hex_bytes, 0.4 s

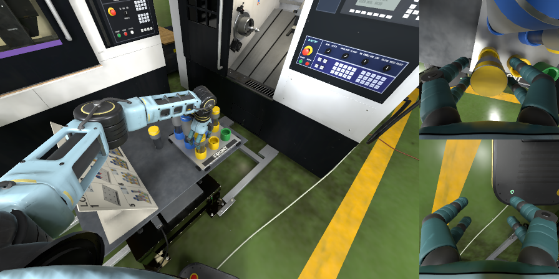R 234 1001 -115, 0 100 0, -96 0 30, 63, tips 19 -40 131, 19 40 131, -19 40 131, -19 -40 131. L -42 556 490, -10 99 6, 53 0 85, 61, tips 18 39 131, 19 -39 131, -19 -39 131, -19 38 131. Base. Head 17 49. Camera 1509, 0 75 66, 100 0 0

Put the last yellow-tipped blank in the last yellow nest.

8008008008008008006F08008008008008008008008008008008008008487EA62B80080080076480080080080080080080080E801800800800800800800800800
